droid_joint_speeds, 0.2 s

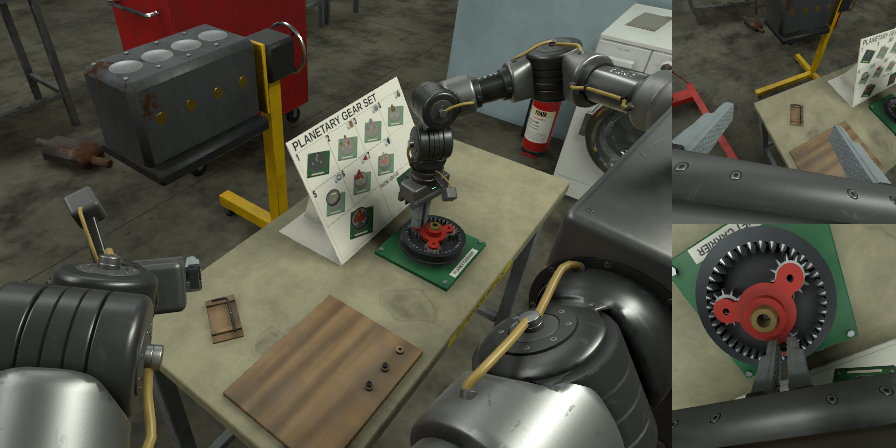R joints 79 34 -99 88 -74 -9 151, 535 -270 69, 0 0 -100, 12 99 0, 9. L joints 53 87 -31 132 -54 -3 -77, 491 382 403, 72 -40 -56, -53 -84 -8, 110. Torso joints 824. Base. Camera 45 527 821, 53 -56 -64, -72 -69 1

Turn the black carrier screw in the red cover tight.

[0.00, -0.01, 0.00, -0.01, 0.00, 0.01, 0.63, 1.00, 0.00, -0.01, 0.00, -0.01, -0.01, 0.00, 0.00, 0.00, -0.001, 0.000, 0.000, 0.00]
